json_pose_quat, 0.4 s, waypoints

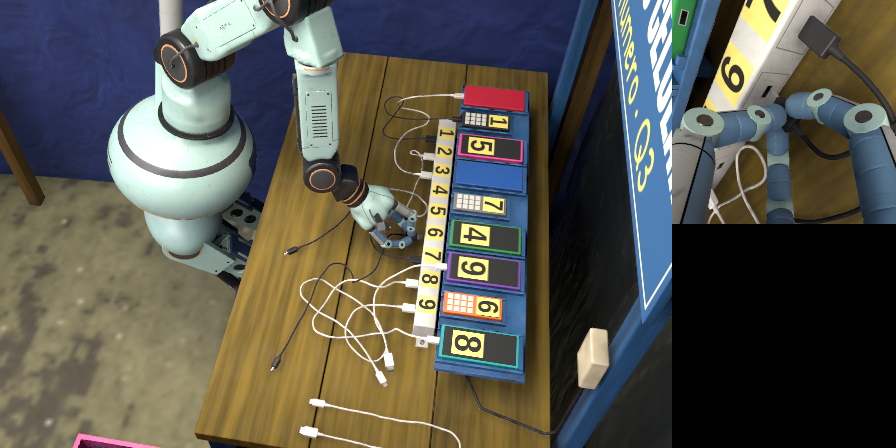R 353 -335 31, 68 -20 -71, -68 21 -71, 7, tips 0 -7 141, 14 2 144, -13 2 144. Base. Camera 81 -1226 1232, 8 61 -78, 99 -15 -1
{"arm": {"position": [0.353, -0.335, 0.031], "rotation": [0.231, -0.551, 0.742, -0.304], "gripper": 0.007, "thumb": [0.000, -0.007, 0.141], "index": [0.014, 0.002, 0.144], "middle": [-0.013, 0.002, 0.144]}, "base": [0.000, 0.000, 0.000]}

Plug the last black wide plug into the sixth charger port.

{"arm": {"position": [0.356, -0.334, 0.029], "rotation": [0.225, -0.544, 0.739, -0.327], "gripper": 0.000, "thumb": [0.000, -0.005, 0.140], "index": [-0.004, 0.000, 0.136], "middle": [0.004, 0.000, 0.135]}}
